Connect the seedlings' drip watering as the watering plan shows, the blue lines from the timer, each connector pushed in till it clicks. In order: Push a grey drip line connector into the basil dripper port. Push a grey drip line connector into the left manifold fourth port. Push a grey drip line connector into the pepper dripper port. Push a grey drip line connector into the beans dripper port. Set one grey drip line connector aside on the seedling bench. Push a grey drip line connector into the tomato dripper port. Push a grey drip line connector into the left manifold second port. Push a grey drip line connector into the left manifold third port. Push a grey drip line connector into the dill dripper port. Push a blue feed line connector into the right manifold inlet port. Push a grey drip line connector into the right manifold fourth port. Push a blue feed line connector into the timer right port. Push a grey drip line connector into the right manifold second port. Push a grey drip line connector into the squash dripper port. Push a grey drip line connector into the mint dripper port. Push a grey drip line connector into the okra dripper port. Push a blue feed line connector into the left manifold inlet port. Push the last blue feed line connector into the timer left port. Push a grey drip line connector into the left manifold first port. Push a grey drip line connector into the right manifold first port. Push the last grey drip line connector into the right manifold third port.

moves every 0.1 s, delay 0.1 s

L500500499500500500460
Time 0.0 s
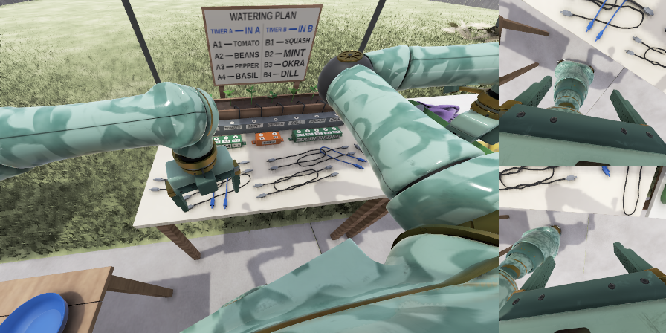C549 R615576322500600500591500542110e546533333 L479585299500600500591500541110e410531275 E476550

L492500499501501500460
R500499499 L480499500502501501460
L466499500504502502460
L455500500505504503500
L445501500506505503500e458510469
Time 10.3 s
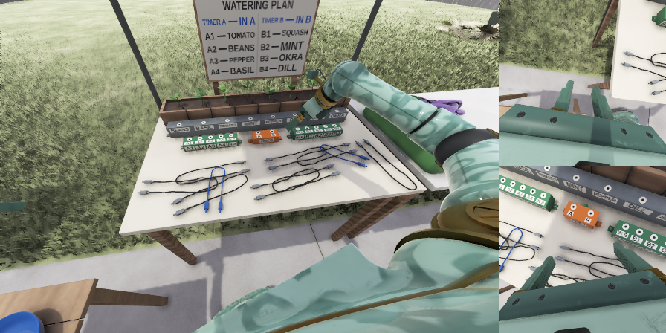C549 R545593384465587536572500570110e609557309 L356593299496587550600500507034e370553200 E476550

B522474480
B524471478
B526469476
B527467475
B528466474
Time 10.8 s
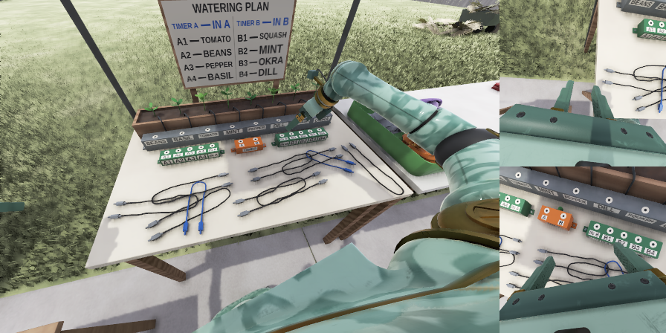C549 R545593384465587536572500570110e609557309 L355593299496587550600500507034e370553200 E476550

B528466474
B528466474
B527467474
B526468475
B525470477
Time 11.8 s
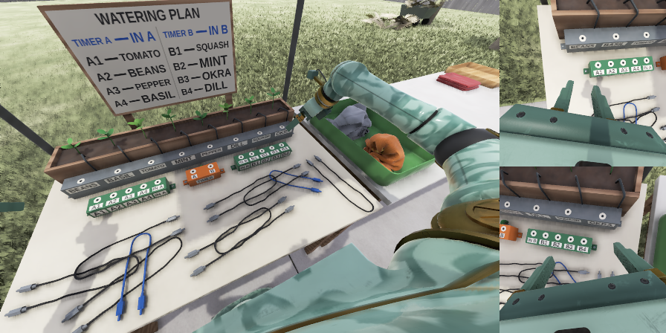C549 R545593384465587536572500570110e609557308 L355593298496587550600500507034e369553199 E476550

B508491493
B504495496
hold
L500499498
hold
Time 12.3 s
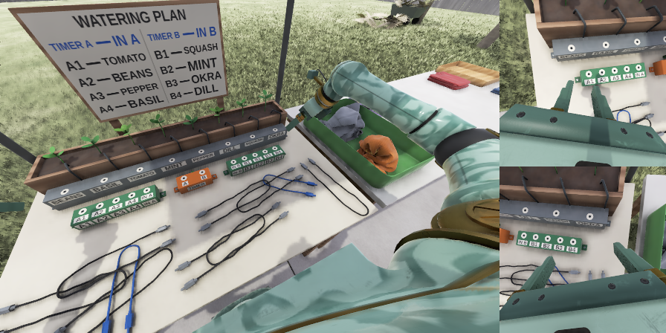C549 R545593384465587536572500570110e609557308 L355593299496587550600500507034e369553200 E476550

hold
E502499
E519495
E547487
E576479
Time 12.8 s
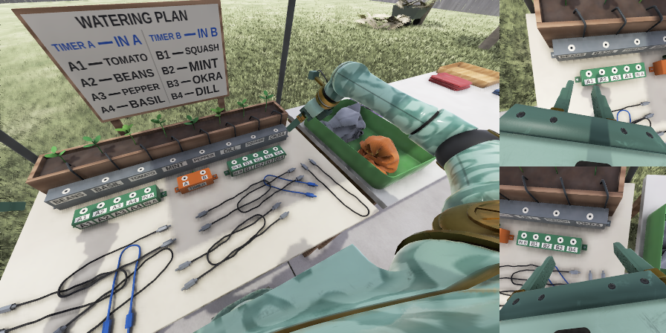C549 R547593383466587536573500568110e610557307 L357593301497587550600500506034e369553201 E477549

E589475
E578478
E550486
hold
hold
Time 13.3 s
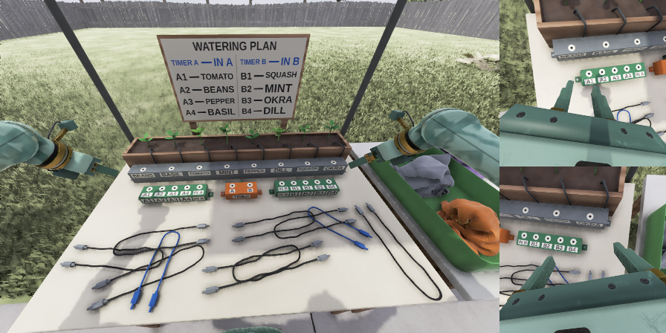C543 R600595354482587546593500537110e631559260 L392595347516587547595500469034e367555250 E498543

hold
hold
hold
hold
L504501497498495501500
L510502494495490502500
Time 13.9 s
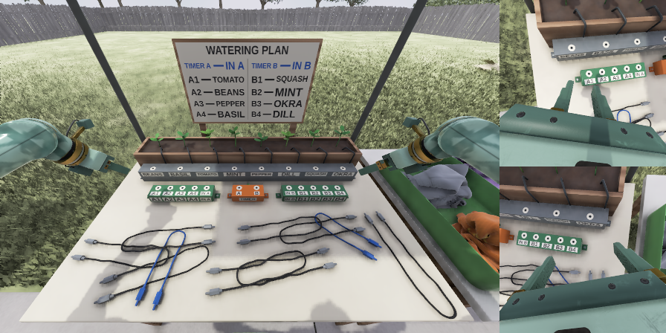C543 R603595351483587547594500534110e632559256 L396595350517587547594500467034e368555254 E500543

L516504492492485502500
L520505490490481502500
L523507488488477502500
L526508486486475501500
L528508485485474499500
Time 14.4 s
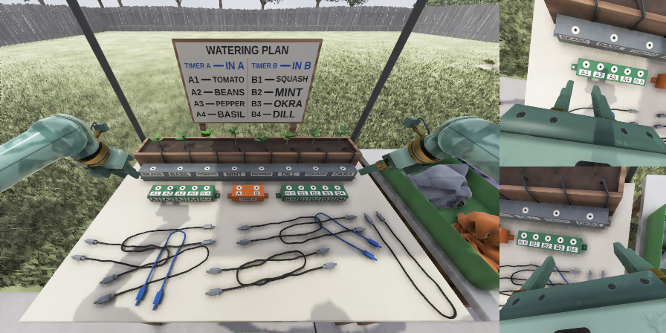C543 R603595351483587547594500534110e632559256 L406598345500594534600500499034e371556261 E500543

L528508485485474498500
L529509485485474496500
L530509485486475495500
L530509485486475493500
L530509485487475492500
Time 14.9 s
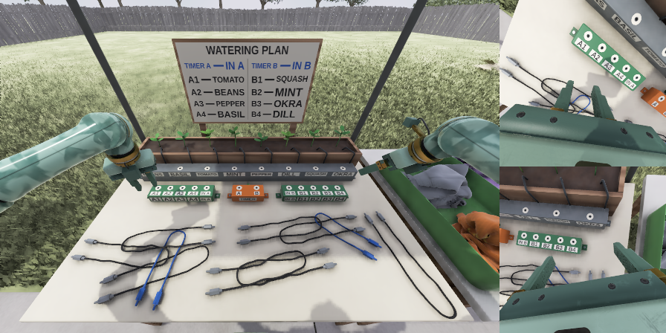C543 R603595351483587547594500534110e632559256 L421603337497600507590500544034e379556274 E500543

L531510486488474491500
L532511486488474490500
L532510487489475488500
L532511487490475487500
L533512487491475486500
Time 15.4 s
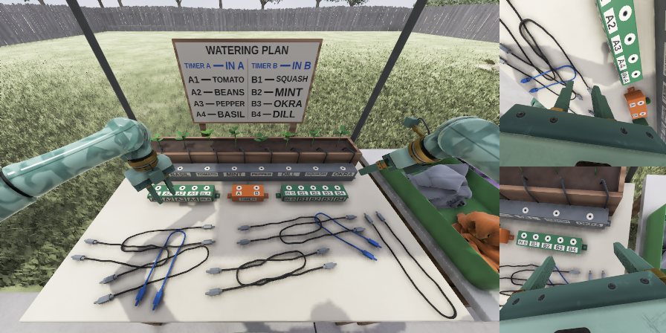C543 R603595351483587547594500534110e631559256 L437608330516598487561500579034e384557279 E500543

L533513488493476485500
L532514490494476484500
L531516491495476483500
L529517492497478483500
L527519493498479483500
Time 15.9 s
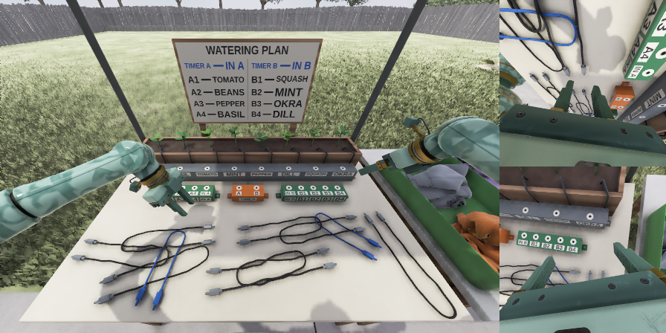C543 R603595351483587547594500534110e632559256 L454616325547587489522501598034e383564275 E500543

L523520494499483484500
L517521496500487486500
L511519498501492489500
L506516499502495491500
L502510499
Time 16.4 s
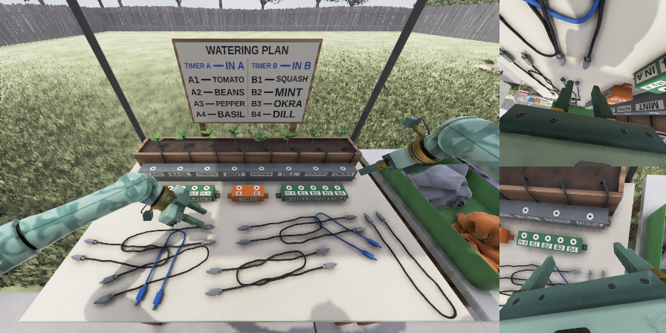C543 R603595351483587547594500534110e632559256 L464626323568573501498501600034e381574266 E500543

L500504499
hold
L500500500500500500500
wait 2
L499505499500500500493
L498511500
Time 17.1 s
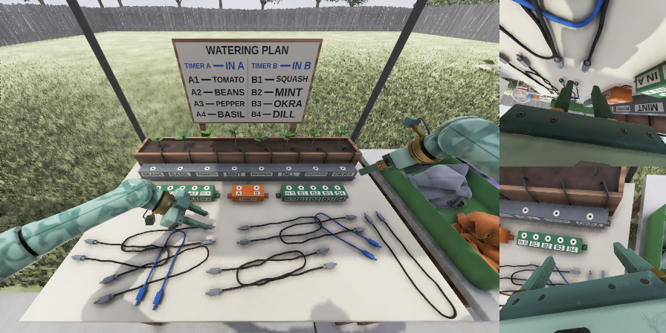C543 R603595351483587547594500534110e632559256 L464628323571571503496500600034e381576265 E500543

L498516500
L498516500
L499515500
L500513500
L500510500500500500500
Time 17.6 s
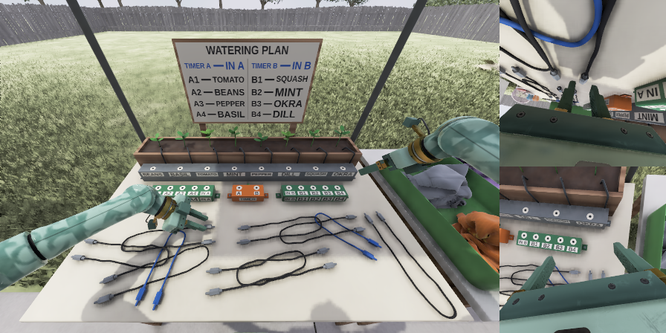C543 R603595351483587547594500534110e632559256 L463636323571571503496500600027e383579264 E500543

L500507499
hold
hold
hold
L500502500500500500472
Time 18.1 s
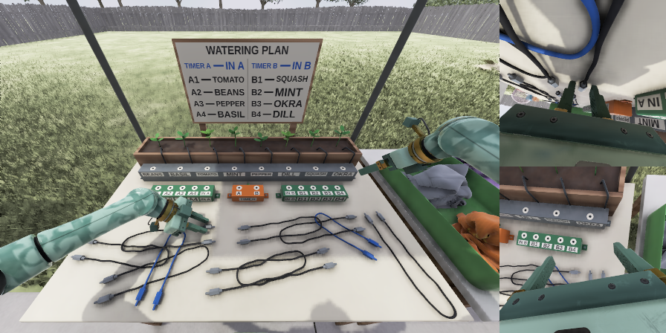C543 R603595351483587547594500534110e632559256 L463639323571571502496500600027e384581264 E500543

L500503500
hold
hold
hold
hold
L498491501500501504500
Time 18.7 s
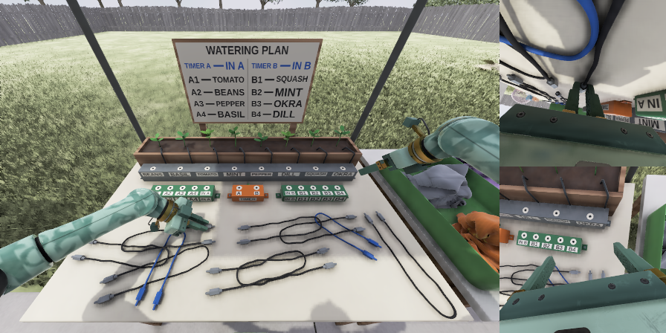C543 R603595351483587547594500534110e632559256 L463639323571571502496500600013e384581264 E500543

L495480502500503509500
L492471506501507514500
L489470509501511518500
L484470514501515521500
L481471518502518522500
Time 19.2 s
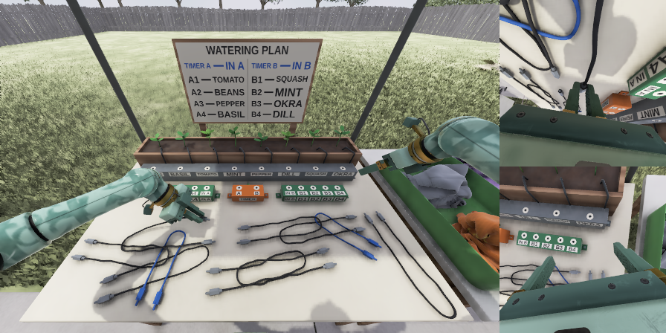C543 R603595351483587547594500534110e632559256 L460628326554584497508499600013e384573270 E500543

L480473520504520522500
L481476521505520521500
L480479522507520520500
L480481524508521519500
L479482525509522518500
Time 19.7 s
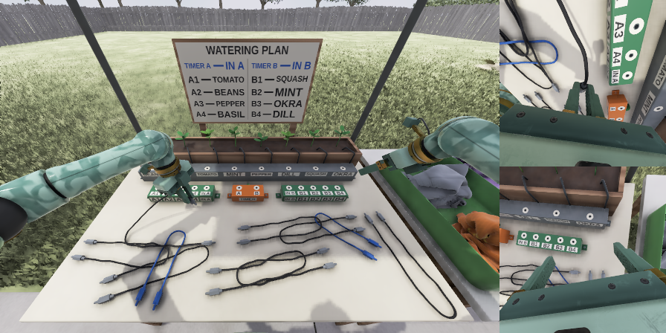C543 R603595351483587547594500534110e631559256 L449616337517598493542499591013e391561285 E500543

L480484525511522517500
L480485526512522516500
L481486527513522515500
L482487529514522514500
L482489529515522513500
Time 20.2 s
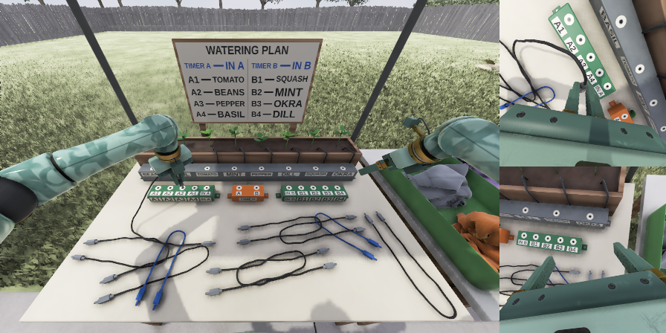C543 R603595351483587547594500534110e631559256 L439608351489599513574499567013e395556290 E500543

L483491529516522511500
L483493530517523510500
L484495531518523508500
L485498531518523507500
L486501531518522505500
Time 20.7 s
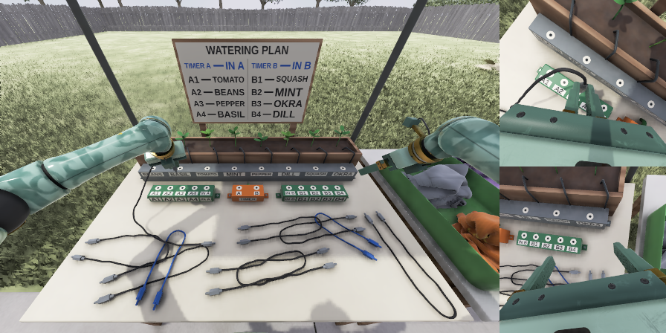C543 R603595351483587547594500534110e632559256 L430604367484587546594500533013e392559287 E500543

L488505531517521503500
L490512528515518502500
L492517524512514501500
L495518516508509500500
L497516510504505500500
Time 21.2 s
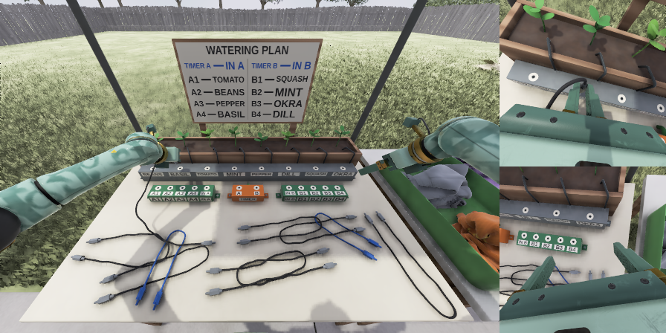C543 R603595351483587547594500534110e632559256 L425610381498572569600500503013e388564281 E500543

L499510504
L500505501
hold
L500500499
hold
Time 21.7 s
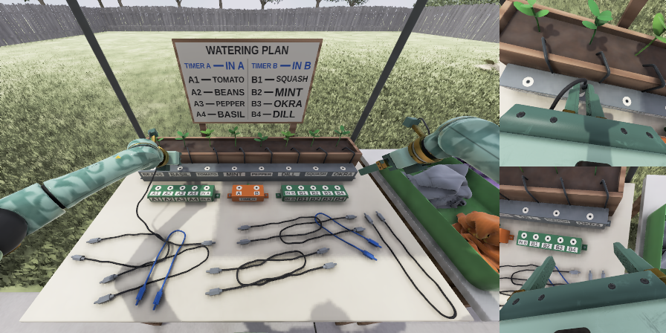C543 R603595351483587547594500534110e632559256 L425613383500571571600500500013e389567281 E500543

hold
L500502500501500500500
L501505500502500499500
L501508500502501499500
L501508500502501500500
L500509499
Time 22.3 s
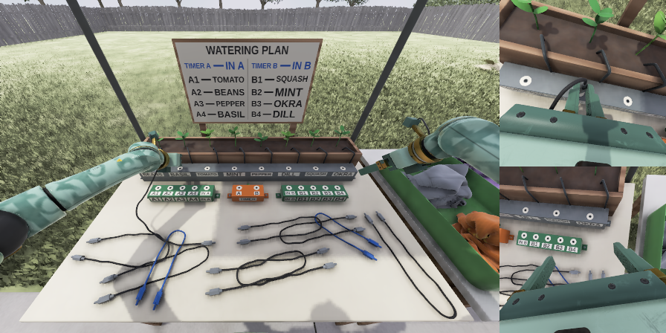C543 R603595351483587547594500534110e632559256 L425615383501569572600499500013e389568281 E500543

L500508499
L500506500
L500506500
L500509499
L500513499
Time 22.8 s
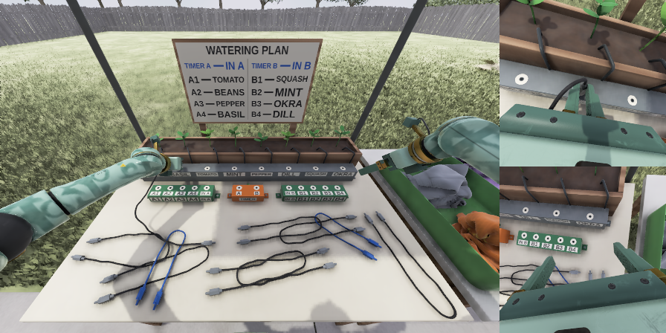C543 R603595351483587547594500534110e631559256 L425619384501568573600500499013e390570280 E500543

L500514499
L500516499
hold
hold
L500508499
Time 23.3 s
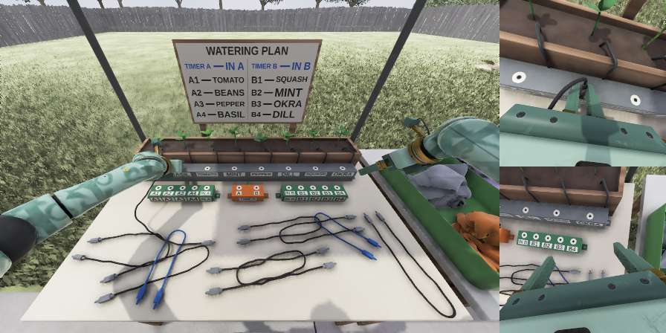C543 R603595351483587547594500534110e631560256 L425621384501567574600499499013e391572280 E500543

L500504499
L500501499
L500499499
hold
hold
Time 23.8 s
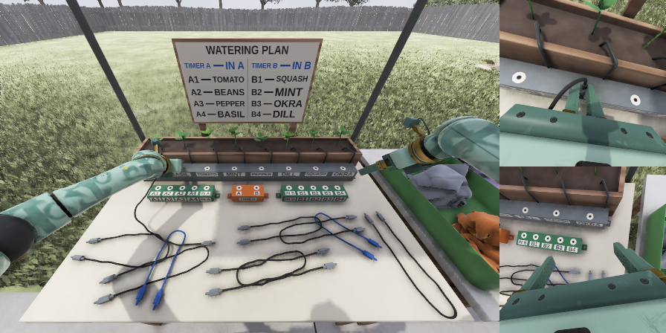C543 R603595351483587547594500534110e632559255 L425621383501568573600500499013e391571280 E500543

L500499499499500500521
hold
hold
L500499499
L500497497
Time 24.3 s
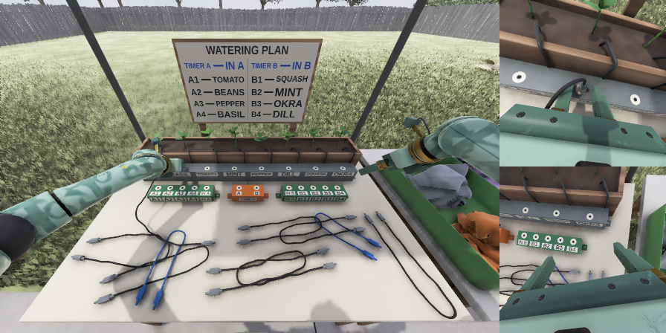C543 R603595351483587547594500534110e632559256 L425621383501569572600500499034e391571280 E500543

L499493493501499500500
L499488486
L501482478499498500500
L503478468495494500500
L508477458490488499500
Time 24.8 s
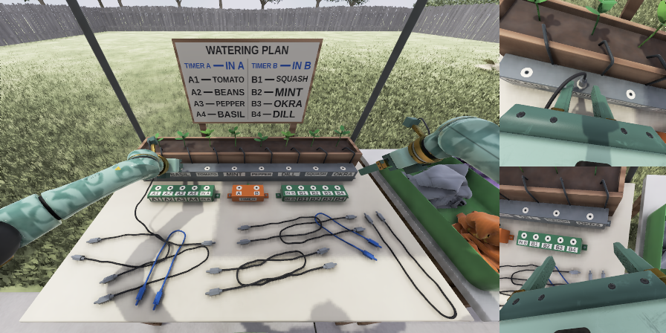C543 R603595351483587547594500534110e632559256 L425616378500569572600500501034e387569277 E500543

L512480454487482498500e497489503
L514486455484478497500e505490511
L515493459482477496500e511493516
L517497461482477494500e513493518
L517499464482477493500
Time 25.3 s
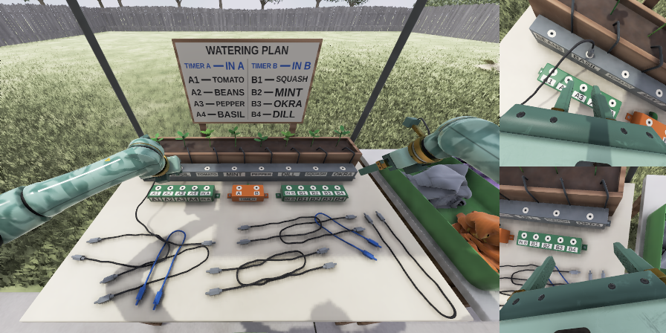C543 R603595351483587547594500534110e632559256 L431608356484584552595499532034e386565278 E500543

L517500466483477492500
L518501467484477490500
L519504468484477488500
L520505469485477487500
L521505470487477486500
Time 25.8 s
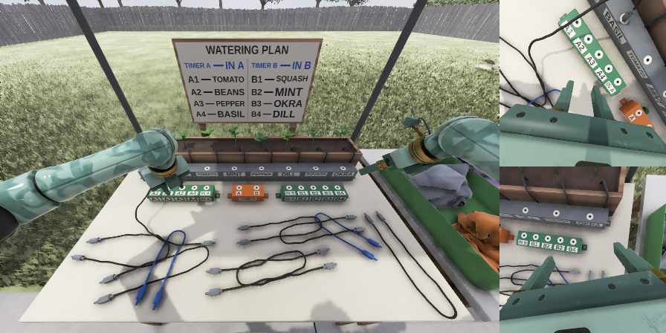C543 R603595351483587547594500534110e632559256 L440608338485597518574499567034e390560284 E500543

L521505471488477485500
L522506472489477483500
L522508474490478482500
L522509475491478481500
L522510477493478481500
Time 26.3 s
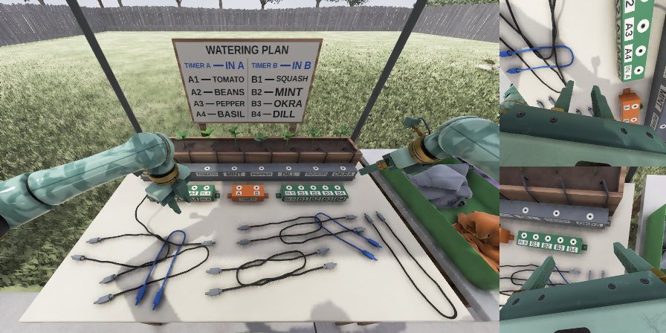C543 R603595351483587547594500534110e632559256 L451612324510599497541499591034e387561281 E500543

L522511478495479480500
L521514479496480480500
L519516482498481480500
L517517485499483481500e488519467
L514518488500486482500
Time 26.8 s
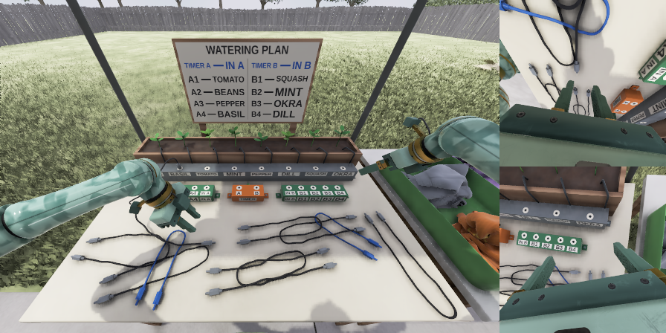C543 R603595351483587547594500534110e632559256 L461618313544590498505500600034e380568269 E500543

L510518492501490486500
L506517496501494489500
L503513498501497493500
L501507499
L501502499501500499500
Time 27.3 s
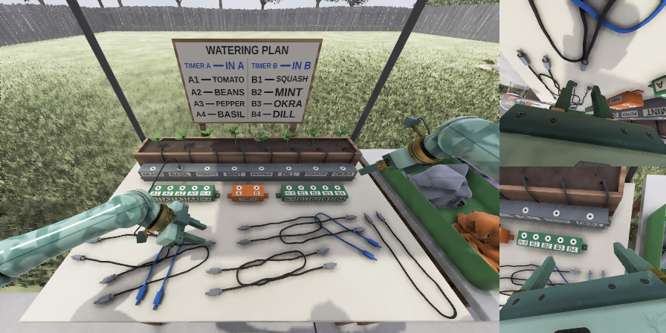C543 R603595351483587547594500534110e632559256 L466627309563577506489500599034e377575258 E500543

hold
hold
hold
L499505500499500500494
L499511499
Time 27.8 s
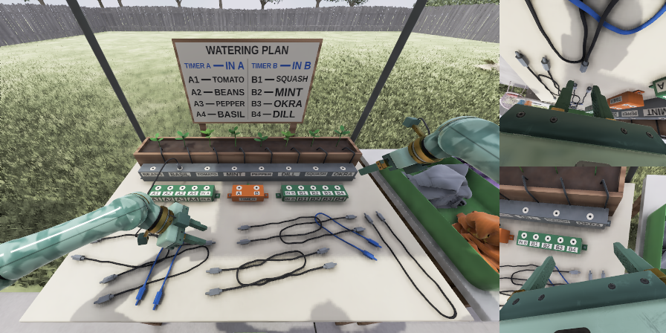C543 R603595351483587547594500534110e632559256 L466628309564577507489500599030e377576257 E500543

L500516499
L500517500
L500515500
L500512499
L500509499
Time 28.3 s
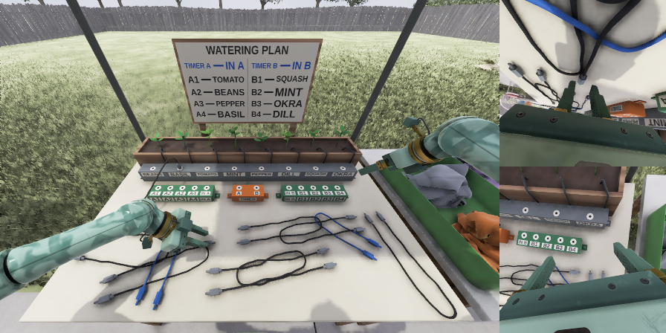C543 R603595351483587547594500534110e632559256 L466636309564577506490501599028e379579257 E500543

L500506500
L500503500
L500501500
L499500502
L499500505
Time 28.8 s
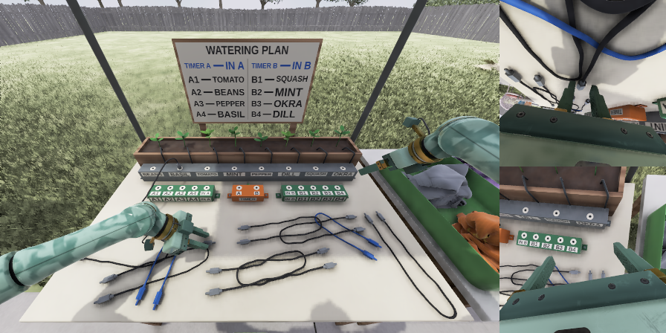C543 R603595351483587547594500534110e632559256 L466638309564577506489500599028e380580256 E500543

L499499508
L499499508
L500501505
L500503501
hold
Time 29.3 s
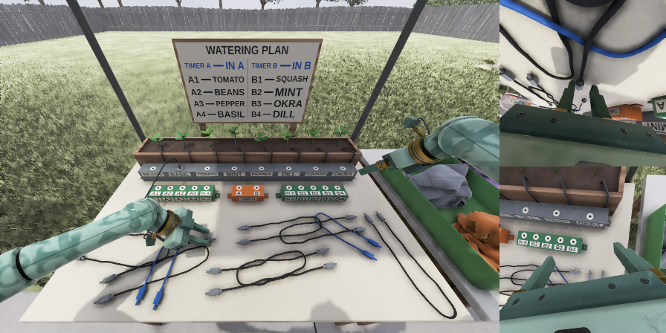C543 R603595351483587547594500534110e632559256 L466638313564577506490500599028e381581258 E500543

hold
hold
L500501500501500500472
L500502500
L500502500
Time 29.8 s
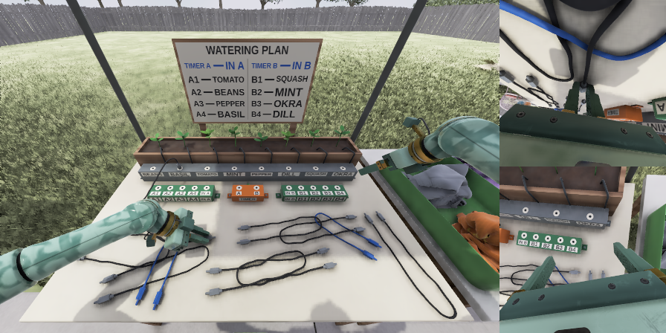C543 R603595351483587547594500534110e632559256 L466639313564577507489500599013e381581258 E500543

L500500500
L499491500499502504500
L497481501499504509500
L494474504499507514500
L493473507499511518500
